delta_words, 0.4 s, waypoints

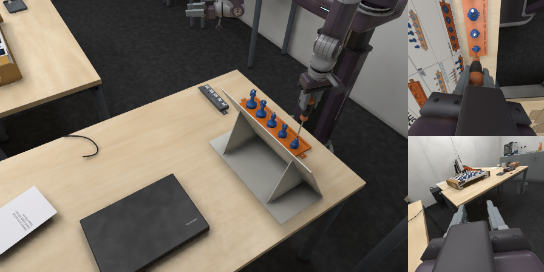R -65 688 1394, -99 9 9, 9 0 100, 50. L 354 710 780, 1 100 1, 96 -1 28, 29. Base. Camera 942, 0 75 67, 100 0 0

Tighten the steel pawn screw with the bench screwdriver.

R near 1 tipaway 0 L right 2 up 7 cw 1 close 3 B500501500
